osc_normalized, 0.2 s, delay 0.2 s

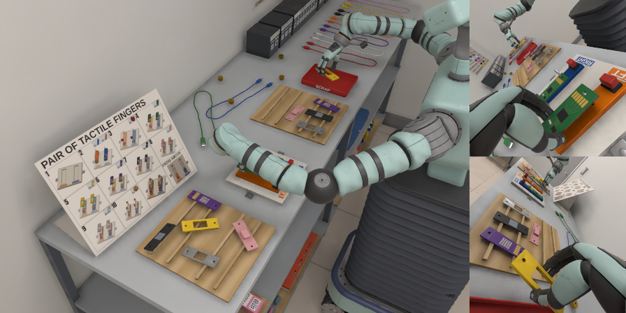R 502 -233 952, 1 2 -100, 49 87 3, 29, tips 13 19 104, 18 60 105, 3 61 105. L 535 359 912, -4 -2 -100, 0 100 -2, 29, tips 13 -18 105, 17 -60 105, 4 -60 105. Base. Camera 87 1226 1847, 36 -64 -68, -86 -50 1

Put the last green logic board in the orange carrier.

[0.000, 0.000, 0.000, 0.000, 0.000, 0.000, 0.64, 0.000, 0.000, 0.000, 0.000, 0.000, 0.000, 0.000, 0.000, 0.000, 0.003, -0.003, -0.008, 0.000, 0.000, 0.000, 0.64, 0.000, 0.000, 0.000, 0.000, 0.000, 0.000, 0.000, 0.000, 0.000, 0.000, 0.000, 0.000]
